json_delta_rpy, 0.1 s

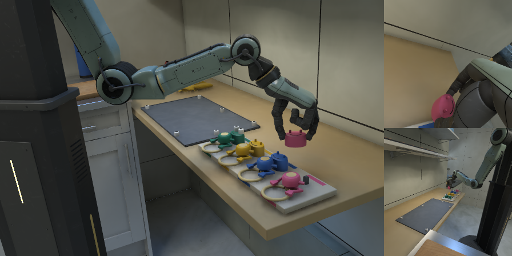R 175 -592 102, 1 0 -100, 5 -100 0, 30, tips 19 22 149, 19 88 150, 8 54 76, -13 52 68. Base. Camera -778 -619 493, 89 29 -36, 28 -96 -8

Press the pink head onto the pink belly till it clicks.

{"arm": {"position": {"x": -15.1, "y": -4.3, "z": 0.3}, "rotation": {"roll": -0.1, "pitch": -0.1, "yaw": -7.3}, "grip": 0.13}}
